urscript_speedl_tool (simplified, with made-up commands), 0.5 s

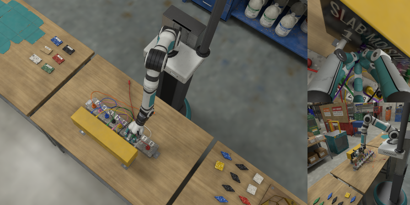R -52 1798 573, -40 75 -52, -61 20 77, 11, tips 0 -11 145, 11 -3 145, 5 9 144, -12 14 148, -18 -3 148. Base. Camera 1965, 5 90 42, 100 -6 0

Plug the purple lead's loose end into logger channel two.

speedl(in_tool([0.002, -0.001, 0.006, 0.00, 0.00, 0.00]), a=5)
rq_move(255)
set_thumb([0.000, 0.000, 0.001])
set_index([0.004, -0.001, 0.003])
set_middle([0.003, 0.003, 0.002])
set_ring([-0.003, 0.004, 0.004])
set_little([-0.005, -0.001, 0.004])
set_base([0.000, 0.000, 0.000])
